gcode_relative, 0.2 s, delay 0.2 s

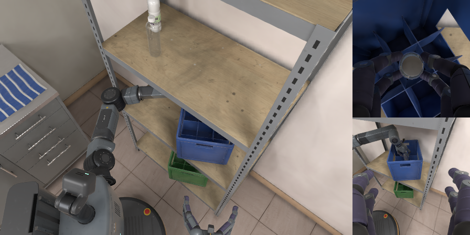R 494 -49 1163, 30 84 -46, 94 -34 -1, 151, tips 22 -87 176, 22 87 176, -22 87 176, -22 -87 176. L 638 550 836, 37 31 -88, 66 -75 1, 34, tips 22 27 175, 22 -26 174, -22 -27 175, -22 27 174. Camera 364 -232 2132, 6 51 -86, 99 -14 -2

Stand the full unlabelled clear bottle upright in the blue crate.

T2 G91 G1 X0.0 Y0.0 Z0.0 A0.0 B0.0 C0.0 S33.5
T2 M100 (thumb) 0.1 7.0 2.0
T2 M100 (index) 0.0 -10.1 3.0
T2 M100 (middle) 0.0 -11.0 3.0
T2 M100 (ring) 0.0 11.1 3.0
